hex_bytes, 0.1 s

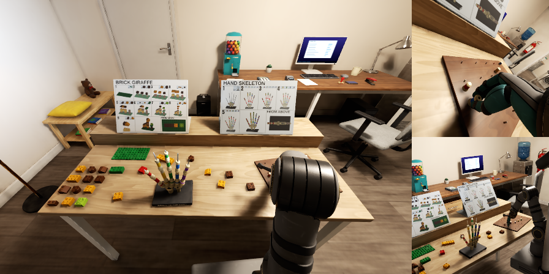R 320 619 463, -10 99 10, 74 0 68, 5, tips 13 30 104, 20 48 106, 6 47 106. Base. Camera 1415, 0 62 79, 100 0 0

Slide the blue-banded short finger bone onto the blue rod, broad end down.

800800800800800800FFF800800800800800800800800800800800800
